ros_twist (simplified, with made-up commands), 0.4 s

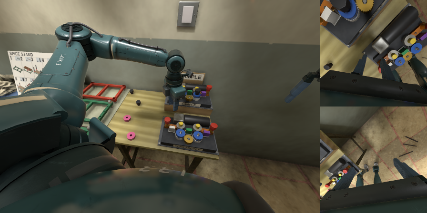R 546 -194 263, 0 0 -100, 0 -100 0, 110. L 436 214 129, 4 -3 -100, -55 -84 0, 39. Base. Camera 96 48 478, 59 42 -69, 58 -81 0

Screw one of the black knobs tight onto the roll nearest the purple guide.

right_twist: {linear: {x: 0.000, y: 0.000, z: 0.000}, angular: {x: 0.00, y: 0.00, z: 0.00}}
right_gripper: {position: 0.110}
left_twist: {linear: {x: -0.002, y: 0.224, z: -0.011}, angular: {x: 0.01, y: 0.05, z: 0.49}}
left_gripper: {position: 0.046}
cmd_vel: {linear: {x: 0.000, y: 0.000}, angular: {z: 0.000}}
